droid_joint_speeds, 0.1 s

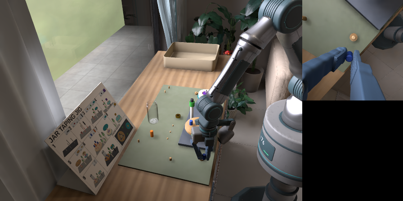R joints -16 29 118 0 33 -73, 482 132 68, 0 0 -100, -100 1 0, 15. Torso joints 228. Base. Camera 677 841 856, 1 -82 -57, -100 4 -8

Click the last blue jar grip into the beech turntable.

[0.33, -0.40, 0.17, -0.01, 0.23, -0.41, 0.92, 0.000, 0.000, 0.000, 0.00]
